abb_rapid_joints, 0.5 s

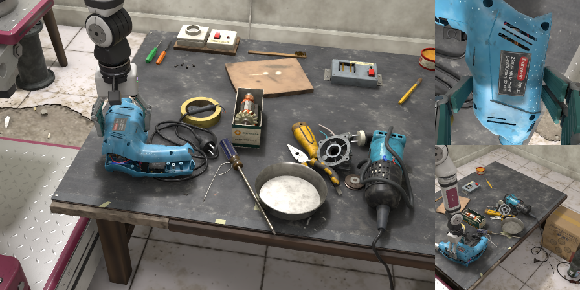R joints 111 52 0 125 -3 2 -124, 223 -365 81, 0 -1 -100, -27 96 0, 90. Torso joints 166. Camera -625 -730 800, 75 13 -65, 18 -98 1
MoveAbsJ [111.4,52.3,0.3,125.0,-3.0,2.4,-123.7], vmax, fine, tool0;
g_MoveTo 89.7;
Set_torso [165.8];

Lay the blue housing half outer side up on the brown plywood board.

MoveAbsJ [111.6,49.0,0.5,126.2,-3.4,4.6,-123.4], vmax, fine, tool0;
g_MoveTo 80.2;
